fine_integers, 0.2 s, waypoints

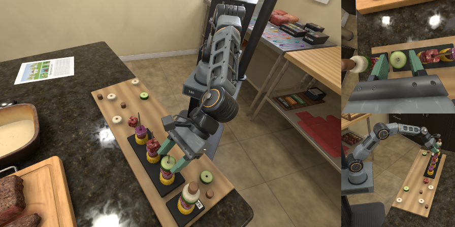R 715 76 149, 62 -34 -70, -47 -88 1, 50. Base. Camera 908 151 552, -62 -27 -74, -45 89 5
71526,7557,14940,26539,-6493,11008,5025,0,0,0

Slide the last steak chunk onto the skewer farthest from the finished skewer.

68771,8220,15021,26674,-5355,11130,4325,0,0,2
